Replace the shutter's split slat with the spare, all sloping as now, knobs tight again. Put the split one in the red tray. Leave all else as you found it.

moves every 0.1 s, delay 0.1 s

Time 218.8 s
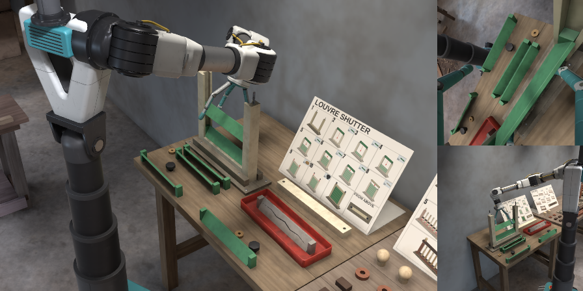C535 R503760659458586471571551549160t500414700i574543700m425544699e524670592

R499526499
R500518500
R500511500
R499507501
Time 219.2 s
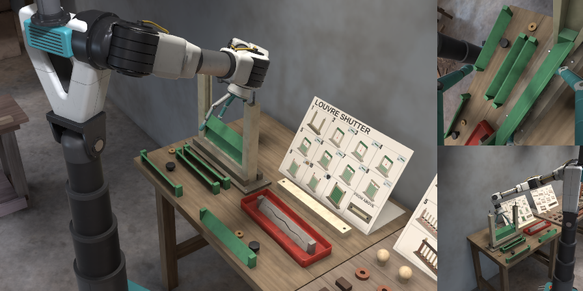C535 R503770659458586471571551549160t500414700i575544700m425544699e520675594

R499503500
hold
hold
hold
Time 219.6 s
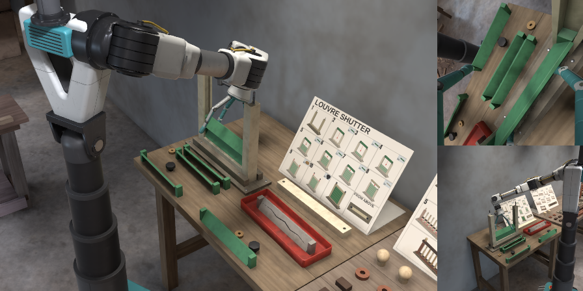C535 R503772660458586471571550549160t500414700i575544700m425544699e519676595

R501494501
R504489503
R508480506
R511473508501499500500t500502500i498499500m503498500
R508467508504494500500t500508500i493496500m507495500
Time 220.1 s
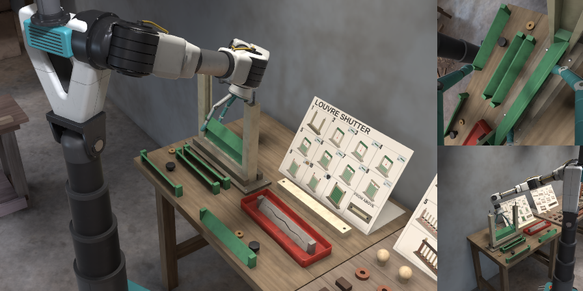C535 R504769661459586472571550549160t500414700i575544700m425544699e519675595

R500466506509485500500t500511500i490494500m511494500e514481493
R483476498518471499500t500511500i491495500m510494500
R466489489525457498500t500511500i491495500m511494500
R453500482528448497500t500511500i490494500m511494500
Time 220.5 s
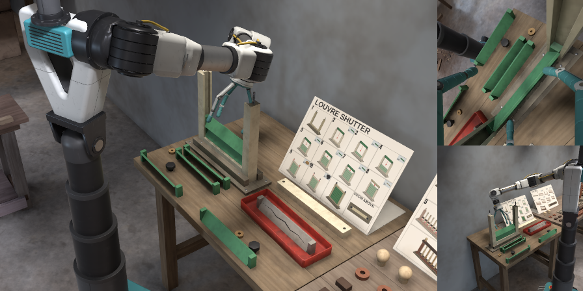C535 R506760663463589474563545563137t500425700i566538700m436537699e524669593

R446505479527443496500t500511500i490494500m511494500
R444509479525440494500t500511500i490494500m511494500
R443512479522439493500t500511500i490494500m511494500e505507485
R445515479519438490500t500511500i490494500m510494500e500506494
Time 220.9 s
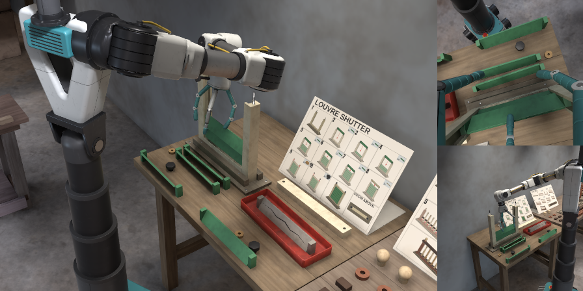C535 R492762658481597485512517598108t500439700i554531700m449530699e530671582

R446517478516438488500t500511500i490494500m510494500e496507501
R447520478513438486500t500512500i490494500m510494500e491509508
R448523478510438484500t500512500i490494500m510494500e486511515
R450526478507438482500t500512500i490494500m510494500e480512523
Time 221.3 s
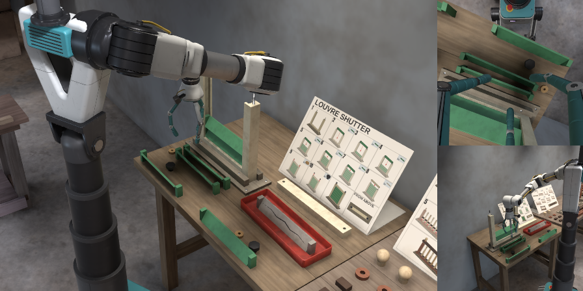C535 R476768652500600499445501584079t500454700i541524700m462522699e529673582

R451528478505438480500t500512500i489494500m510494500e474512530
R452529478501439477500t500513500i489494500m510494500
R453530477499440475500t500513500i489494500m510494500
R453530478496441473500t500506500i489494500m509495500
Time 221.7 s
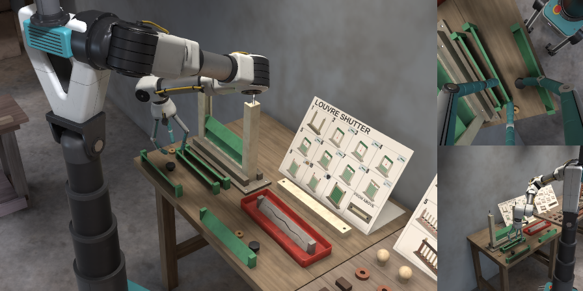C535 R461777646519597512405515528048t500470700i528516700m475515699e521678592

R456530479494444472500t500506500i495497500m504497500e443523537
R463525482493454475500i495497500m502498500e447523528
R472519486494466480500t500507498i495497498m505497498e459523514
R483510492496480488500t500501500i498499500m501500500e476515506
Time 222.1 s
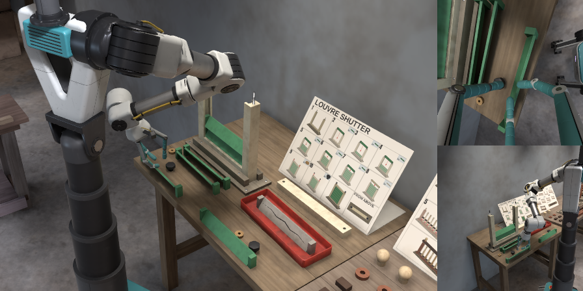C535 R448786640536590524416543466029t500480700i519511700m482510699e503684605

R492505496498490494500e489509501
R497501498
hold
hold
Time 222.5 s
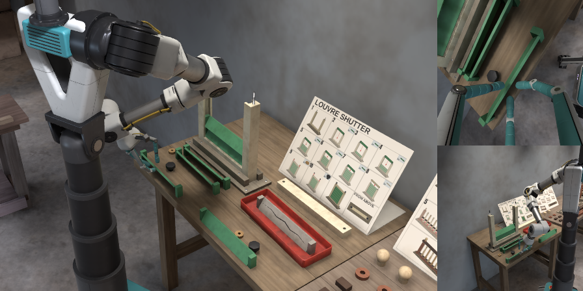C535 R444789638541587528429550451026t500481700i517510700m484510699e496688606

R501505502
R504513504500501500500e502510490
R509523507e504521479
R512529509e505528471
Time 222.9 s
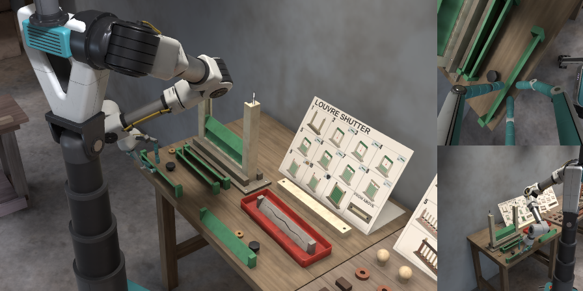C535 R445791638541587528429550451026t500481700i517510700m483510699e496689606

R512526507e504523476
R509518505e502513485
hold
R501503501
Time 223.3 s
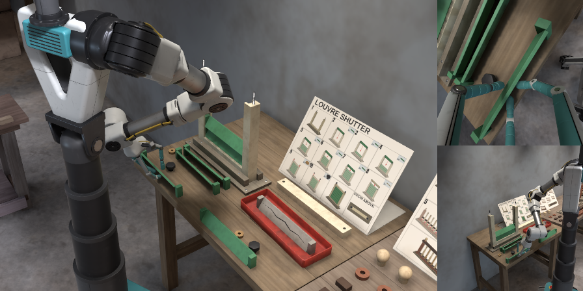C535 R449799641541587528428550451026t500481700i517510700m483510699e497697598

hold
R499500500t500504500i497498500m502499500
Rt500506500i492495500m507496500
Rt500506500i495497500m509495500
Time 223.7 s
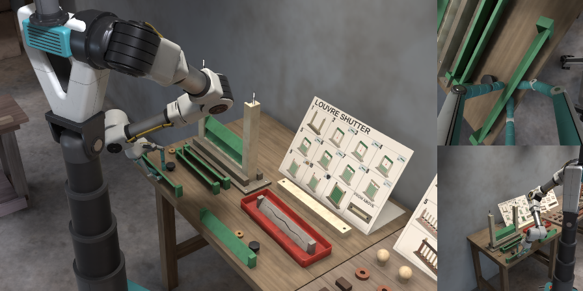C535 R449800641541587528428550451025t500482700i516510700m484510699e497697598

Rt500506500i495497500m504497500
Rt500501500i499499500
Rt500506498i492495497m506496498
Rt500512495i485491493m514492494
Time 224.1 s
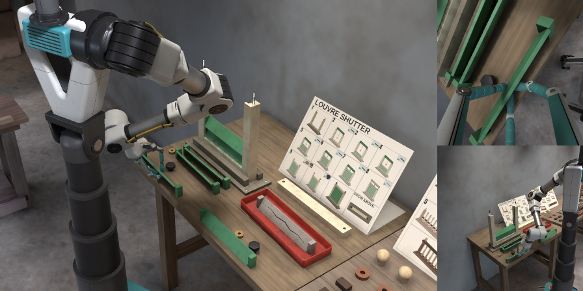C535 R449800641541587528428550451011t500488700i510506700m490506699e497697598

Rt500518493i479488491m520488491
Ri485489493m514489493
Rt500517493i486488493m514488493
hold
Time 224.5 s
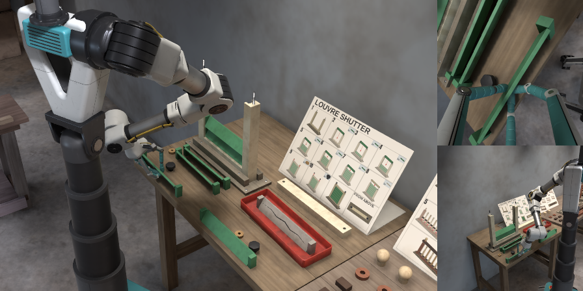C535 R449800641541587528428550451002t500490699i504505698m495505698e497697598

Rt500516494i487487493
Rm513487493
hold
Ri488486493
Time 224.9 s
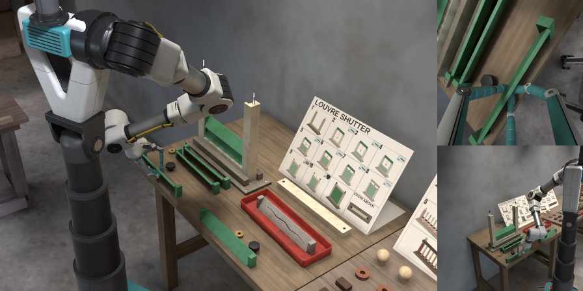C535 R449800641541587528428550451002t500490699i504505698m495505698e497697598

hold
Rm512486493
hold
R500499500i489486494
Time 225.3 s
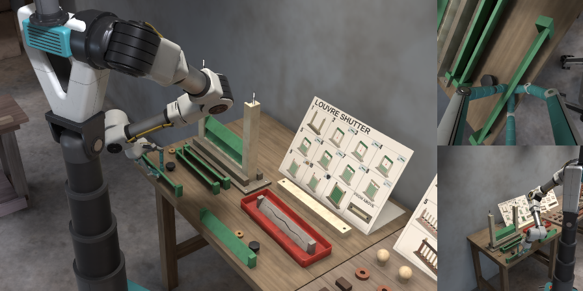C535 R449800641541587528428550451002t500490699i504504698m495504698e497697598

Ri484489492m516490492
hold
hold
R498492500
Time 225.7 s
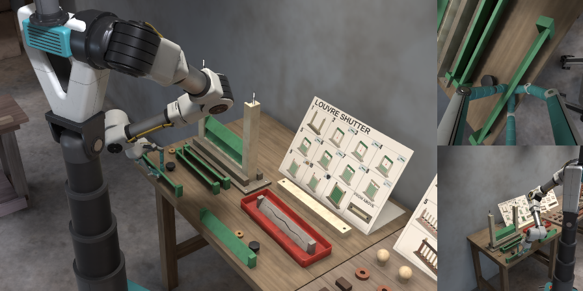C535 R449800641541587528428550451002t500490699i504505698m496505698e497697598

R499484499
R503470498
R510460494500501500500
R524457487502507504500
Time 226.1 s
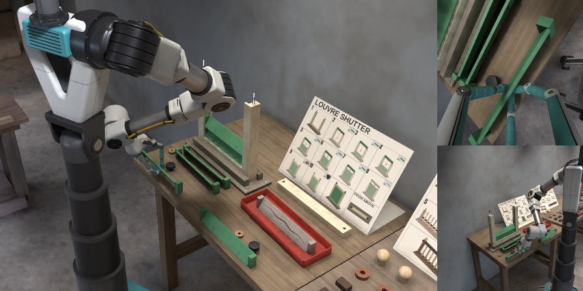C535 R450794641541587528428550451002t500490699i504505698m496505698e499695598

R538460480504514507500
R550466475505519510500
R556468475506522512500e560474448
R555465484506528514500
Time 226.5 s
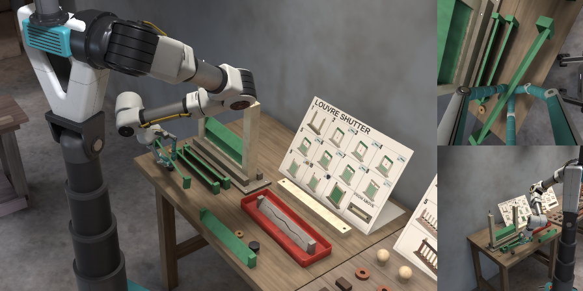C535 R462782635537589526418545465002t500490699i504505698m496505698e514689590

R550458497507535517500
R539451515507542520500
R529447529507546521500
R520444539505548520500e516475491
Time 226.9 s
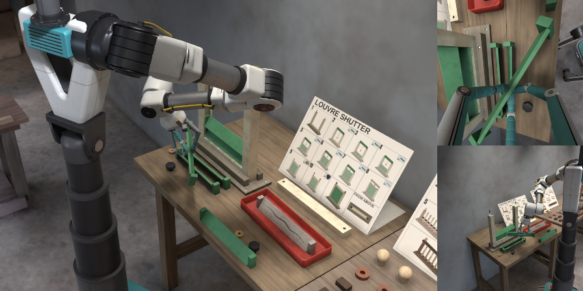C535 R478769634528594520404527504002t500490699i504505698m496505698e530680573

R516443542504548519500
R514441540502548518500
R515440536500549517500
R516439529498554517500i484487492
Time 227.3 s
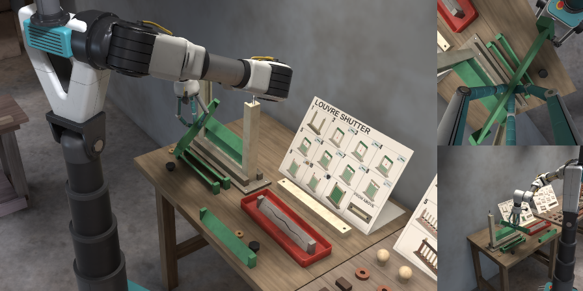C535 R483751647515598512417506556002t500490699i504505698m496505698e534672572

R518439524496558518500e507478504
R519439518493561517500e507477503
R521439513491563516500e507476503
R521438509488563514500e506476504
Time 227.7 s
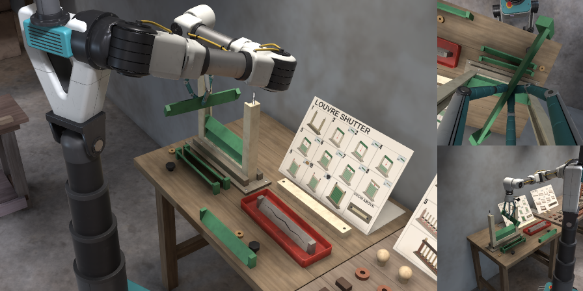C535 R489731654499600502469498595002t500490699i504504698m496505698e536666574

R521438507485563513500e505476505
R521441506482562511500e504471508
R521450506480560509500e504464509
R523475510479555507500e501472511
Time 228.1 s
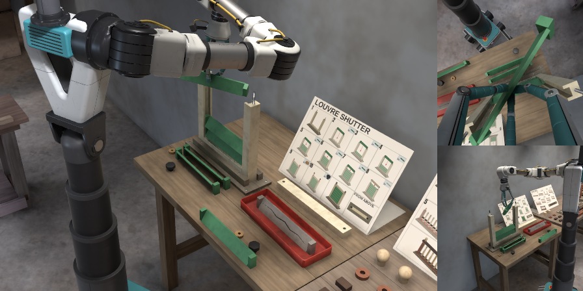C535 R495712656482598492539515591002t500490699i504504698m496505698e538657576

R524500514481547505500
R528515518486532503500
R530517521
R525515518
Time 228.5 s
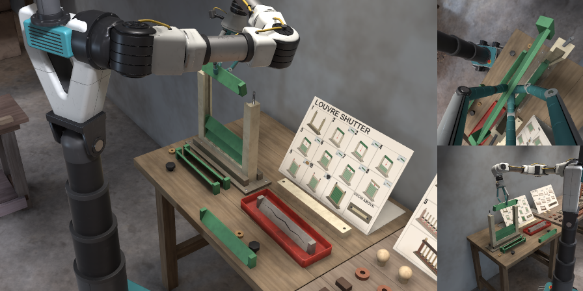C535 R503711660470594484575534557002t500490699i504504698m496505698e537651580

R518512512
R509508506
hold
hold
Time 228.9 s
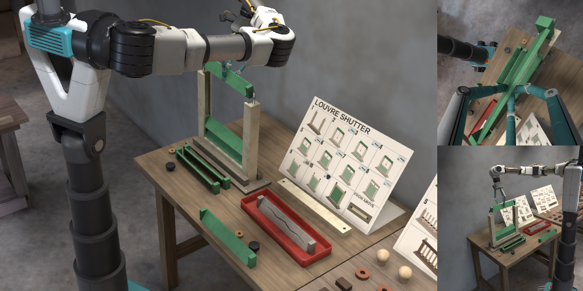C535 R510715664469594484576535555002t500490699i504504698m496505698e535652584

hold
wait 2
R498502500501501501500
R498506500
R498508500
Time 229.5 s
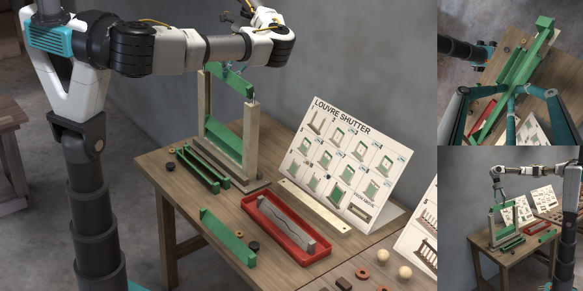C535 R510715664469594484576534555002t500490699i504504698m496505698e535653584

R499507500500501501500
R498504499
R497503498500502501500
R498503498499502502500i485486492
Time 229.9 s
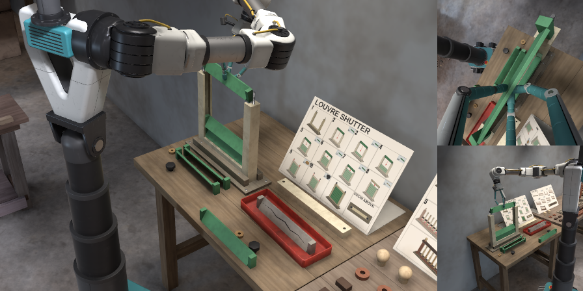C535 R510718665468593485576535554002t500490699i504504698m496505698e535654583

R500505499498501504500
R502504499498500504500
R501503498498500503500
R500502498498500500500
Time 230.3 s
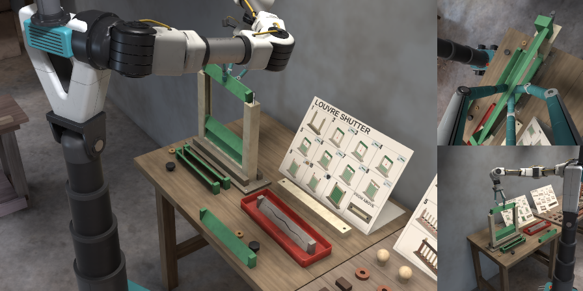C535 R510720664464592484576539552002t500490699i504504698m496505698e535655584

R498503499497500498500
R497502500497499498500
R497502500497498499500
R499502501495498502500
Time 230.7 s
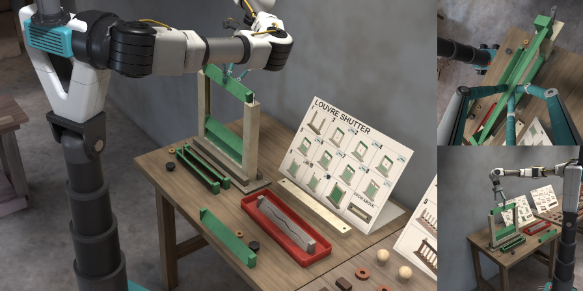C535 R510721664465592481576540551002t500490699i504504698m496505698e534655585

R500504502493499506500
R502505504492500509500e484499526
R502506504492500509500e483498525
R501503502495500507500e488497519
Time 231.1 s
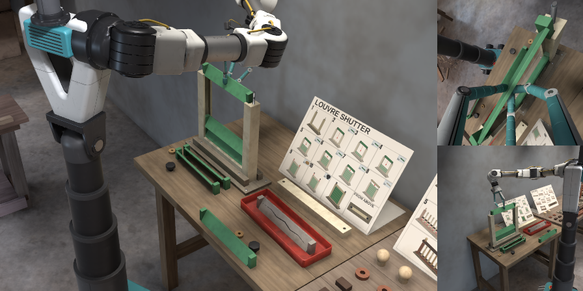C535 R510722664460588474573548549002t500490699i504504698m496505698e530656591

hold
hold
hold
hold
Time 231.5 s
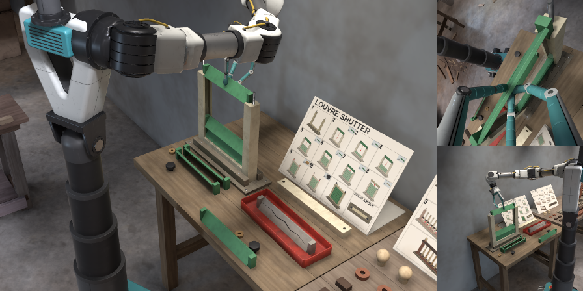C535 R510723664455584470570554547002t500490699i504504698m496505698e528655595

Rt500512496i488490494m511492495
Rt500504498i496496498m504497498
R498498499t500499500i501500500m499500500
Rt500499500i501501500m499501500
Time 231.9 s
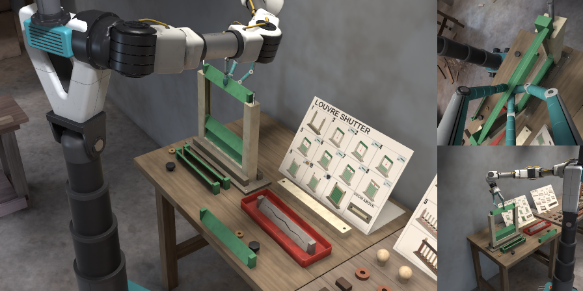C535 R510723665455584470570554547003t500489699i505504698m495505698e528655595

Rt500499500i502501500m498501500
Rt500498500i502501500m498501500
Rt500496500i506502500m495502500
Rt500496500i508503501m493502501
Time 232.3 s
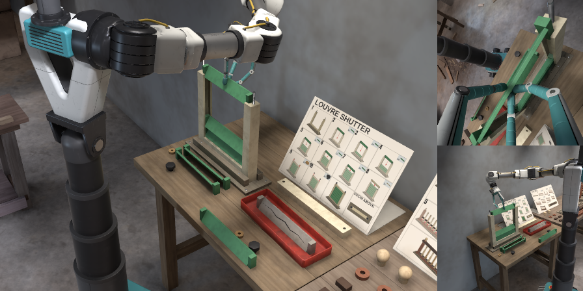C535 R510723664455584470570554547009t500486699i507507698m493507698e528655595

Ri507502501
Rm496500501
Rm497500501
hold
hold
